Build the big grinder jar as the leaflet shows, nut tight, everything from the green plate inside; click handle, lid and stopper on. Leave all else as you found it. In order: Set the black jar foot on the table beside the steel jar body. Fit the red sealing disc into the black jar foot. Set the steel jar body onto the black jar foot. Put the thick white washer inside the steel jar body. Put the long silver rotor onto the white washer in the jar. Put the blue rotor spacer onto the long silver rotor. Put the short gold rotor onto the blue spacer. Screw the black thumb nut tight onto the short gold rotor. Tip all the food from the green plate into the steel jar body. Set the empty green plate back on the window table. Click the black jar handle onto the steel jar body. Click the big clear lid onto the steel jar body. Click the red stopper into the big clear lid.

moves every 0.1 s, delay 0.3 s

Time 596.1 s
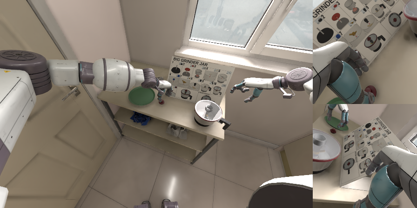C552 R635640378487598512427483566051t521510653i521606654m509555593e674565249 L511659394502600502431503427056t521480654i533404655m509404654e397561324

hold
hold
hold
L507508498i500501500
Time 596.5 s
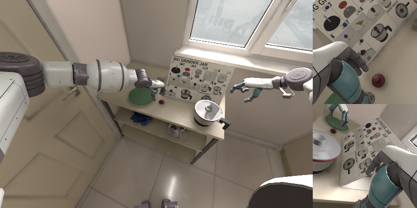C552 R635641378487598512427483566051t521510653i521606654m509555593e673565249 L505661397502600502432503427056t521480654i533404655m509404654e396561324

L514515498t500496500i500504500m500504500
L516520498t500492500i500505500m500508500
L512518499t500495500i500505500m500505500
L507516498t500495500i500505500m500505500
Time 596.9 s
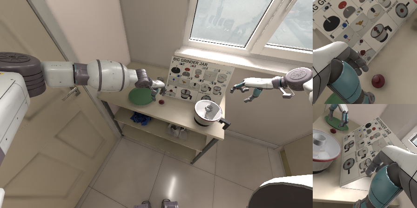C552 R635640379487598512427483566051t521510653i521606654m509555593e674565249 L507663396502600502432503427056t521480654i533404655m509404654e399564325

L502513500t500500499i500501500m500501500
L499507500500500500500t500493498i500503499m500504499
Lt500499500i500502500m500501500
L500500500t500499500i500501500m500501500
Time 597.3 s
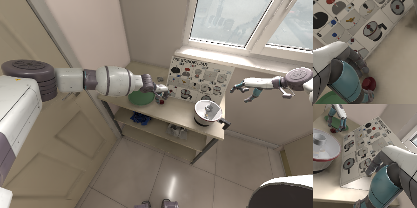C552 R635641378487598512427483566051t521510653i521606654m509555593e673565249 L511670396501600502432502427042t522474654i533411655m509411654e402570325

Lt501490498i500505499m500505498
Lt500499500i500501500m500501500
Lt500498501i500503501m500503501
Lt499500502i500502501m500502502
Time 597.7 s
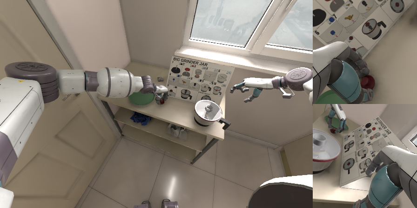C552 R635641378487598512427483566051t521510653i521606654m509555593e673565249 L511672396501600502432502427035t522469653i533413654m509414654e402570325

Li500505500m500504500
Lt500495500i500506500m500505500
Lt500494500i500506500m500506500
Lt500494500i500505500m500505500
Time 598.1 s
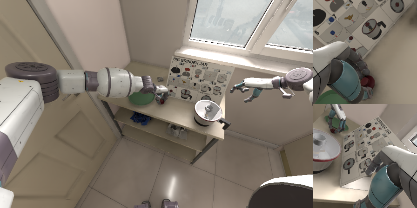C552 R635641378487598512427483566051t521510653i521606654m509555593e673565249 L511672396501600502432502427029t521466654i533417655m509417655e402570325

Lt500495500i500506500m500505500
Lt500494500i500506500m500505500
Lt500500499i500501500m500505500
Lt500495498i500504498m500502499
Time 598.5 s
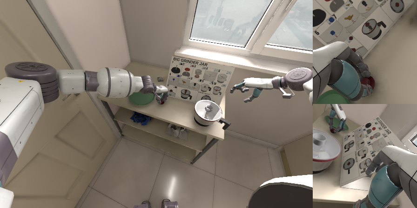C552 R635641378487598512427483566051t521510653i521606654m509555593e673565249 L511672396501600502432502427017t521461654i534423655m509424655e402570325

Lt500490497i500503499m500503498
Lt500490498
Lm500504498
Lt501490497i499504499
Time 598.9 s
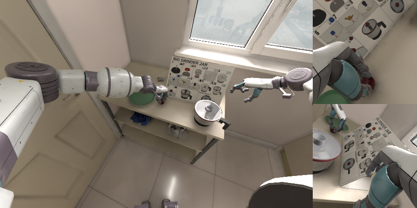C552 R635641378487598512427483566051t521510653i521606654m509555593e673565249 L511672396501600502432502427014t522460653i534427654m509425655e402570325

Lt501489497m499506498
hold
L501498500e502495502
L503489499m500505498
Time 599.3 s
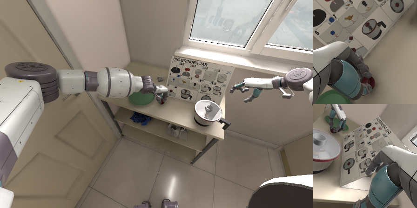C552 R635641378487598512427483566051t521510653i521606654m509555593e673565249 L511672396501600502432502427013t522459653i534427655m509425655e402570325

L507477497
L519471490
L532469484e511487507
L542471478e519489510
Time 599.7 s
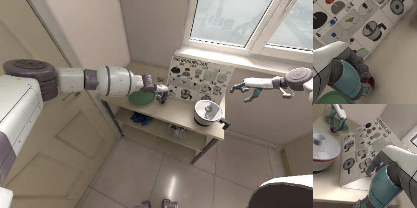C552 R635641378487598512427483566051t521510653i521606654m509555593e673565249 L513667395501600502432502427013t522459653i534427655m509425655e402567325

L547471477t501487496i499505498m500506497e524492511
L549474476t501486496i499506498m500507497e527494511
L549475475t501485496e530494512
L549475475m499507497e533493511
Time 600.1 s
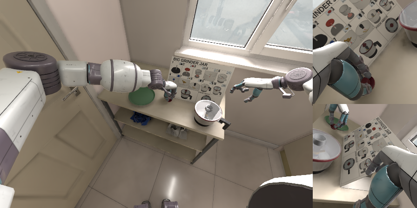C552 R635641379487598512427483566051t521510653i521606654m509555593e673565249 L529654387502600502432502427013t522459653i534427655m509425655e409563329

L548476475e535493510
L549474476e537491509
L549476475e539492509
L549477475t501490497i499504499m500505498e540493508
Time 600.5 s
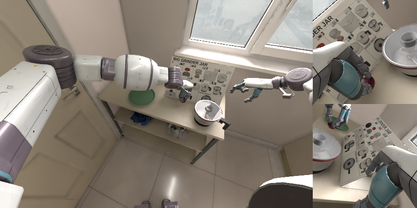C552 R635640379487598512427483566051t521510653i521606654m509555593e673565249 L551643376501600502432502426012t522459654i534427655m509425654e423560334

L548479475e542493506
L544486477e540496503
L538495481e536501501
L523508488e522508500
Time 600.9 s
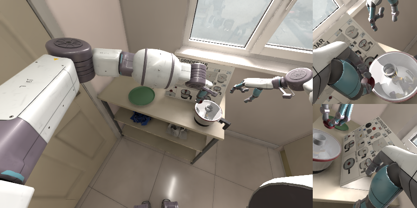C552 R635641378487598512427483566051t521510653i521606654m509555593e673565249 L572633365501600501432502427012t522459654i534427655m509425654e441556337

L508516495e509511500
L500512500501500499500t500489497
hold
hold
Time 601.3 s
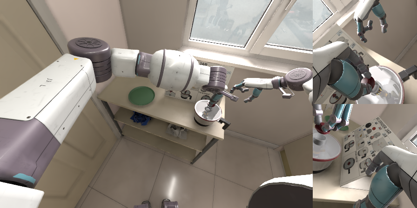C552 R635641378487598512427483566051t521510653i521606654m509555593e673565249 L583635360501600502432502426012t522459654i534427655m509425654e451558338

hold
hold
hold
L501500500
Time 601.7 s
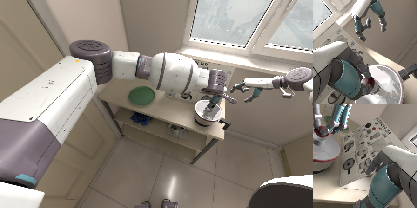C552 R635640378487598512427483566051t521510653i521606654m509555593e673565249 L583636360502600502432503427012t521459654i534427655m509425654e451559338

L501501500501500500500
L502502499
L501504499501500500500
L500505500
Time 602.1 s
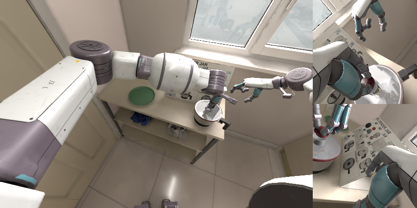C552 R635640378487598512427483566051t521510653i521606654m509555593e673565249 L584636360502600503432503427012t521459654i534427655m509425654e451559338

L500505501
L500505501
L500505500
L500505499
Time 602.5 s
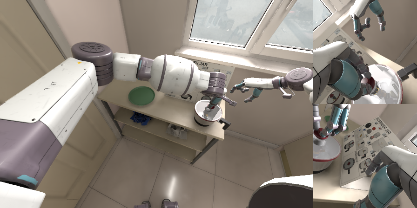C552 R635640378487598512427483566051t521510653i521606654m509555593e673565249 L584638360502600504432504427012t521459654i534427655m509425654e452561338

L500505499
L500504500
hold
L500500500t501487496m500506497
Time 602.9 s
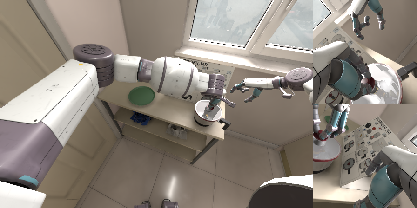C552 R635640378487598512427483566051t521510653i521606654m509555593e673565249 L584640360502600504432504427012t521459654i534427655m509425654e452562337

hold
hold
hold
hold
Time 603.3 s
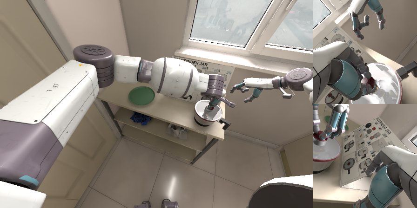C552 R635641378487598512427483566051t521510653i521606654m509555593e673565249 L584640360502600504432504427012t521459653i534427655m509425654e452562337

hold
L500501500t501489497i499503499m499505498
L500504500
L500506500
L500508500t502488497i500504499m500506498
L500510500t502487496i500505498m500507497
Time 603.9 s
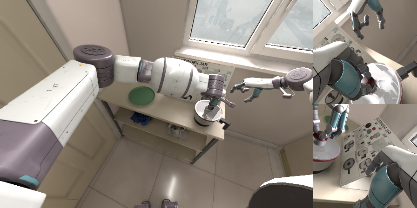C552 R635640378487598512427483566051t521510653i521606654m509555593e673565249 L584640360502600504432504427012t521459653i533427655m509425654e452563337

L500512500t502485495i499506498
L500514500i499506498
L500516500
L500519500m500506498
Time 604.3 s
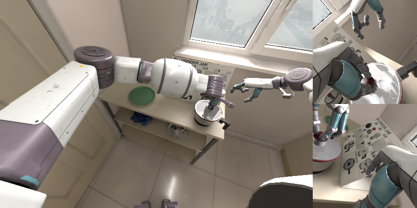C552 R635640379487598512427483566051t521510653i521606654m509555593e674565250 L584641360503600504432505426012t521459653i534427654m509426654e452564338

L500521500
R502502502 L501502502500500500500
L501502501499500501500
hold
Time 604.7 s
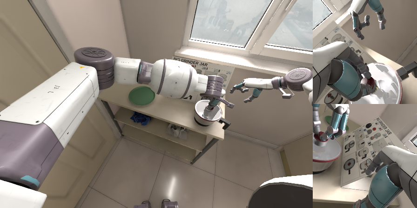C551 R635641379487598512427483566051t521510653i521606654m509555593e674565250 L585641361503600504433506426013t521460653i533428654m509426654e452565338

L501502500
hold
hold
R500501501 L500500501
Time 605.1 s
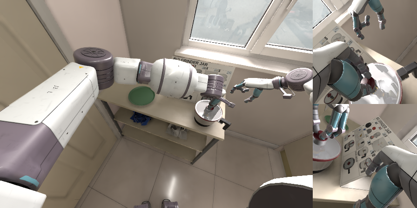C552 R635641378487598512427483566051t521510653i521606654m509555593e674565249 L584640360503600503433504426012t521460653i534428654m509426654e451564337

hold
hold
hold
L501501500t501486497i499504499m500505498
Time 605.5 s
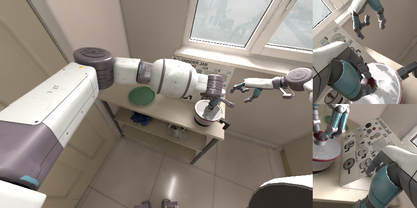C552 R635641378487598512427483566051t521510653i521606654m509555593e673565249 L584641360503600504432504426012t521460653i534428654m509426654e451564337

Lt500494498i500502499m500502499
Lt500501500i500499500m500499500
hold
Lt500501500i500499500m500499500
Lt500501500i500498500m500499500
Lt500502500i500497500m500497500
